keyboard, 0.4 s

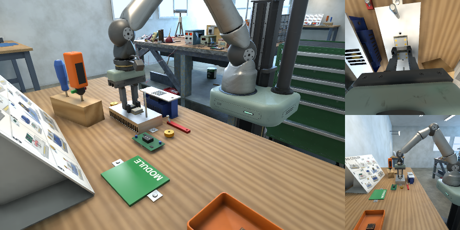R -148 267 663, 0 100 0, -74 0 -67, 29. Base. Camera 321, -1 42 91, 100 2 0

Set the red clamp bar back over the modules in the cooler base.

> z11
